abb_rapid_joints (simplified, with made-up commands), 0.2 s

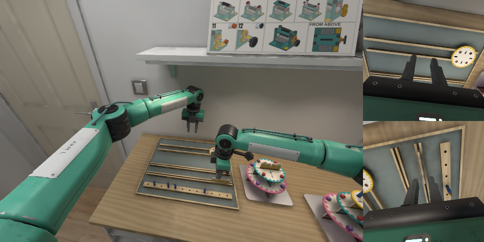R joints 85 31 -95 105 85 -84 -16, 545 -89 82, -1 0 -100, -100 0 1, 20. L joints 90 9 -91 52 91 -89 41, 756 49 147, 0 0 -100, -4 -100 0, 30. Torso joints 661. Base. Camera 145 13 612, 82 13 -55, 15 -99 0
T_ROB_R: MoveAbsJ [85.4,30.8,-94.6,104.7,84.6,-84.1,-15.8], v10, fine, tool0;
T_ROB_R: g_MoveTo 20.4;
T_ROB_L: MoveAbsJ [90.3,8.5,-91.2,52.0,90.9,-89.2,41.0], v10, fine, tool0;
T_ROB_L: g_MoveTo 30.0;
Set_torso [661.2];
Set_base [0.0,0.0,0.0];

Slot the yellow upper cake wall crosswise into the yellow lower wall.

T_ROB_R: MoveAbsJ [84.8,30.6,-94.9,104.3,84.0,-83.6,-16.0], v40, fine, tool0;
Set_base [0.1,0.2,0.0];
